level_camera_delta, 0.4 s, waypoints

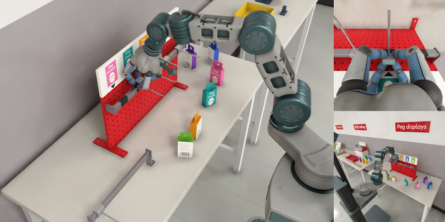R -102 816 1058, -31 93 19, -93 -26 -26, 26, tips 0 -22 155, 22 0 156, 0 22 156, -22 0 156. Base. Camera 1073, 0 67 74, 100 0 0

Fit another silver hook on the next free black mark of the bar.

R496511502494500492485t500515493i471500483m500471483r530500482
